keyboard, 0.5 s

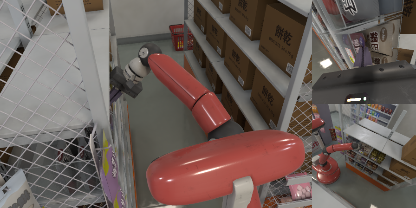R -198 554 759, -70 70 -10, -70 -71 -9, 4. Camera 917, -3 60 80, 100 6 0

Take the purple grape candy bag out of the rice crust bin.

> d3 r11 j3 x3
